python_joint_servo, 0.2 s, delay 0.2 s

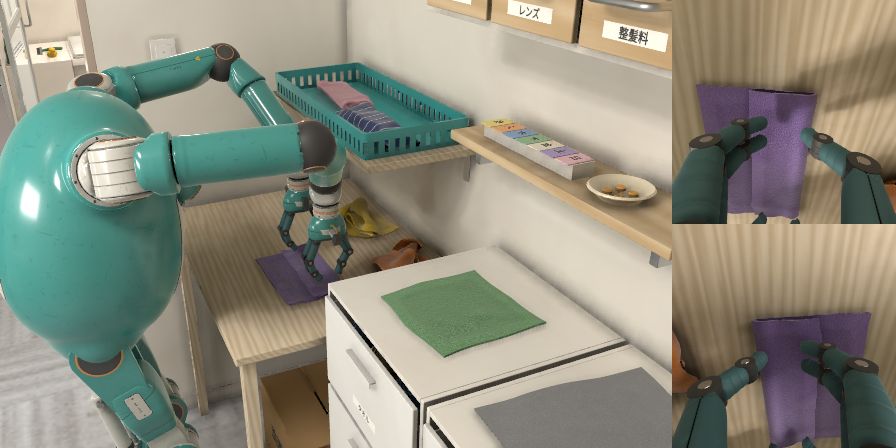R joints 97 35 -108 88 97 -56 -110, 459 -71 50, 0 1 -100, -100 1 0, 36, tips 0 -27 146, 12 26 147, -12 26 147. L joints 103 36 -118 90 -75 47 66, 459 97 50, 0 -2 -100, 100 1 0, 36, tips 0 27 145, 12 -26 147, -12 -26 147. Torso joints 484. Base. Camera -68 -1414 868, 34 83 -43, 92 -39 -3
right.servo_j([1.697, 0.614, -1.879, 1.539, 1.691, -0.970, -1.922])
right.gripper.move(0.036)
right.move_thumb(0.000, -0.027, 0.146)
right.move_index(0.012, 0.026, 0.147)
right.move_middle(-0.012, 0.026, 0.147)
left.servo_j([1.802, 0.636, -2.065, 1.578, -1.315, 0.819, 1.150])
left.gripper.move(0.036)
left.move_thumb(0.000, 0.027, 0.145)
left.move_index(0.012, -0.026, 0.147)
left.move_middle(-0.012, -0.026, 0.147)
torso.move(0.484)
base.move(0.000, 0.000, 0.000)

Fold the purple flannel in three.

right.servo_j([1.690, 0.596, -1.884, 1.484, 1.736, -0.976, -1.977])
right.move_thumb(0.000, -0.026, 0.145)
right.move_middle(-0.012, 0.026, 0.146)
left.servo_j([1.782, 0.622, -2.051, 1.527, -1.283, 0.849, 1.103])
left.move_index(0.012, -0.025, 0.147)
left.move_middle(-0.012, -0.025, 0.147)
